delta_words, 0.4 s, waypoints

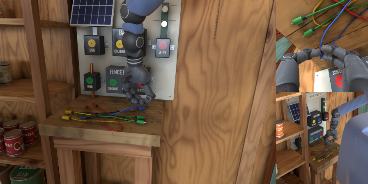R 12 273 751, 11 96 26, -77 -8 63, 3, tips 0 -16 159, 15 7 159, -15 13 161. Camera 1093, 1 29 96, 100 -2 0

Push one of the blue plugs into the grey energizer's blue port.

R left 52 up 44 away 42 tipnear 1 ccw 22 tipright 3 close 3t500519488i500486492m500482490
